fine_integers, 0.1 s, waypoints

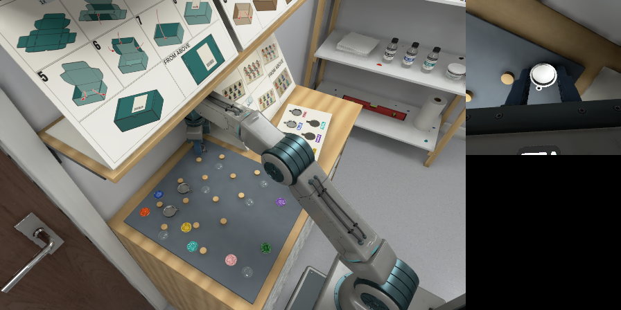R 714 -115 24, 0 1 -100, 54 -84 -1, 36. Base. Camera 219 368 763, 38 -53 -76, -83 -56 -4
71363,-11522,2395,-30092,-8747,-113,3630,0,0,0

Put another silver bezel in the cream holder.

71364,-11517,2802,-30092,-8743,23,3175,0,1,0
